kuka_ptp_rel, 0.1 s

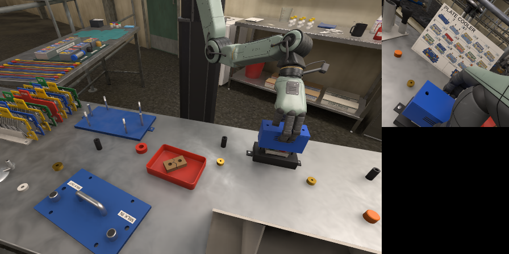R joints -47 20 93 -27 -87 44, 545 389 132, 0 1 -100, 100 -3 0, 53, tips 18 17 149, 31 89 150, 8 90 150, -14 51 67. Torso joints 715. Camera 1079 192 518, -77 -16 -62, -21 98 2

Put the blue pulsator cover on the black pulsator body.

PTP_REL {A1 0.03, A2 -0.39, A3 -0.67, A4 -0.02, A5 0.96, A6 0.46}
GRIP(38.8)
